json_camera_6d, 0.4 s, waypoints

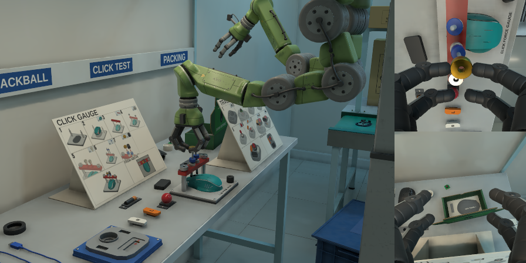R 114 -346 1855, -58 62 53, 53 -21 82, 74, tips 18 -45 146, 18 45 147, -18 45 147, -18 -45 147. L -25 66 1407, 2 97 24, 89 9 -44, 22, tips 19 20 131, 18 -18 131, -18 -14 130, -18 14 130. Base. Camera 562, 1 -97 -25
{"right": {"position": [0.114, -0.346, 1.855], "rotation": [-0.626, -0.752, 0.207, 0.526, -0.210, 0.824], "gripper": 0.074, "thumb": [0.018, -0.045, 0.146], "index": [0.018, 0.045, 0.147], "middle": [-0.018, 0.045, 0.147], "ring": [-0.018, -0.045, 0.147]}, "left": {"position": [-0.025, 0.066, 1.407], "rotation": [0.452, -0.223, 0.864, 0.892, 0.088, -0.443], "gripper": 0.022, "thumb": [0.019, 0.020, 0.131], "index": [0.018, -0.018, 0.131], "middle": [-0.018, -0.014, 0.130], "ring": [-0.018, 0.014, 0.130]}, "base": [0.000, 0.000, 0.000]}

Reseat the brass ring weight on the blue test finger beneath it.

{"right": {"position": [0.114, -0.347, 1.855], "rotation": [-0.626, -0.752, 0.207, 0.525, -0.210, 0.825], "gripper": 0.075, "thumb": [0.018, -0.045, 0.146], "index": [0.018, 0.045, 0.147], "middle": [-0.018, 0.045, 0.147], "ring": [-0.018, -0.045, 0.147]}, "left": {"position": [-0.023, 0.073, 1.411], "rotation": [0.451, -0.225, 0.864, 0.892, 0.082, -0.444], "gripper": 0.007, "thumb": [0.019, 0.017, 0.130], "index": [0.018, -0.014, 0.129], "middle": [-0.018, -0.013, 0.130], "ring": [-0.018, 0.012, 0.129]}, "base": [0.000, 0.000, 0.000]}
